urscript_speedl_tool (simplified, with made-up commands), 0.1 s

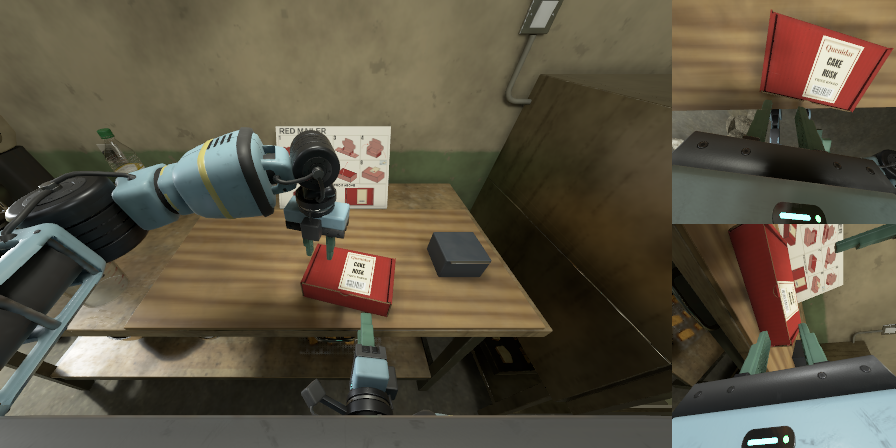R 56 451 191, 7 26 96, 7 -96 25, 41. L -34 364 317, 0 100 0, 97 0 -25, 34. Base. Head 0 42. Camera 1427, 0 67 74, 100 0 0

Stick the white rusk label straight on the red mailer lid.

right: speedl(in_tool([0.000, 0.000, 0.000, 0.00, 0.00, 0.00]), a=5)
right: rq_move(161)
left: speedl(in_tool([-0.027, -0.133, -0.122, 0.00, 0.00, 0.00]), a=5)
left: rq_move(177)
set_base([0.000, 0.000, 0.00])
set_head([0.00, 0.00])
